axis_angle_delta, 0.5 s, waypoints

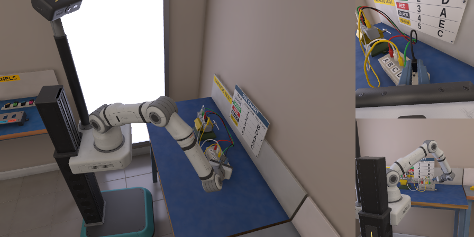R 638 -207 117, 53 78 -34, 83 -56 1, 10. Base. Camera 274 -946 1047, 12 75 -64, 99 -15 2

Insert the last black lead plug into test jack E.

position: 0.3 1.1 -1.6; rotation: 0.74 -0.48 -0.47 6.2; gripper: 0.0
base: 0.0 0.0 0.0
